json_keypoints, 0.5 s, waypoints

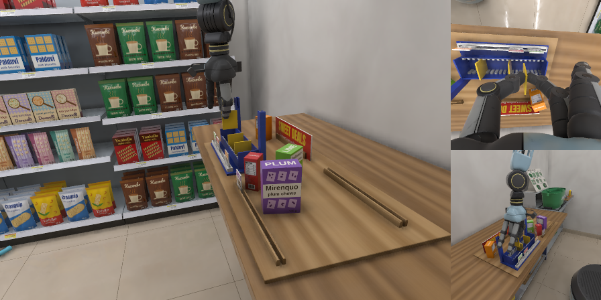R 696 303 949, 6 8 -100, 29 95 9, 0, tips 0 -12 175, 30 102 174, 0 9 178, -30 101 174. Camera 303 -426 1126, 44 83 -36, 87 -49 -7
{"arm": {"points": [688.9, 294.3, 1068.1, 692.7, 293.8, 947.7, 698.5, 312.9, 949.5], "thumb": [0.0, -11.6, 175.0], "index": [30.3, 102.2, 173.9], "middle": [0.0, 9.1, 177.5], "ring": [-30.3, 101.1, 174.5]}}

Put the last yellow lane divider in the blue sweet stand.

{"arm": {"points": [689.2, 292.0, 1051.0, 697.0, 293.1, 930.9, 702.7, 312.1, 933.1], "thumb": [0.0, 7.2, 165.6], "index": [30.3, 108.1, 169.4], "middle": [0.0, -20.4, 161.1], "ring": [-30.3, 107.6, 170.0]}}
